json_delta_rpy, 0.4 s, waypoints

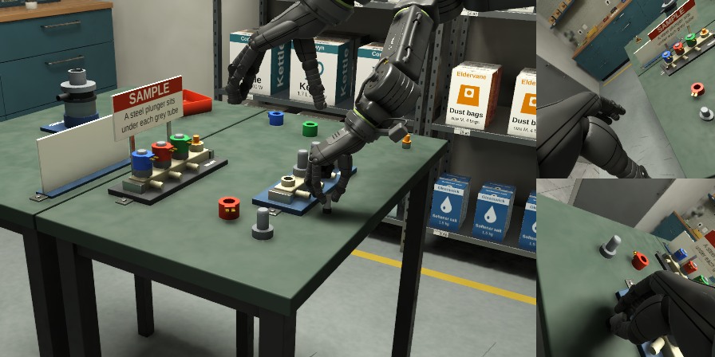R 494 80 31, 0 1 -100, 91 41 0, 8, tips 13 28 104, 20 49 106, 6 49 105, -8 34 56, -17 32 50. L 505 333 260, 0 0 -100, -100 0 0, 81, tips 13 10 103, 18 -89 104, 3 -90 105, -11 -90 102, -24 -88 86. Base. Camera 290 1024 447, 29 -88 -37, -95 -32 2

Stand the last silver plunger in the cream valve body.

{"right": {"position": {"x": 1.3, "y": -0.4, "z": 12.1}, "rotation": {"roll": -0.1, "pitch": 0.1, "yaw": -1.3}, "grip": 0.00, "thumb": {"thumb_x": 0.9, "thumb_y": 14.5, "thumb_z": -4.7}, "index": {"index_x": -1.1, "index_y": -7.4, "index_z": -3.0}, "middle": {"middle_x": -1.1, "middle_y": -6.7, "middle_z": -3.0}, "ring": {"ring_x": 0.0, "ring_y": 0.0, "ring_z": -3.3}, "little": {"little_x": 0.4, "little_y": 0.0, "little_z": -2.4}}, "left": {"position": {"x": 0.1, "y": 0.0, "z": 0.0}}, "base": {"forward": 0.1, "left": -0.1, "turn_left": 0.0}}
